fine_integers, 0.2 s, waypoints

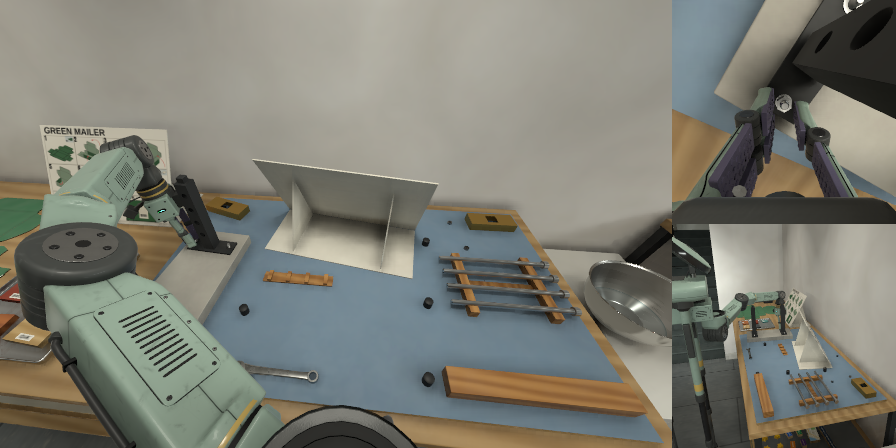R 728 420 68, -2 -18 -98, -89 -44 10, 18. Base. Camera 240 3 557, 75 3 -66, 3 -100 0
72825,41956,6804,25320,-15558,1121,1805,0,0,0

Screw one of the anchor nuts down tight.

72854,41956,6782,25320,-15558,1121,0,-6,6,0
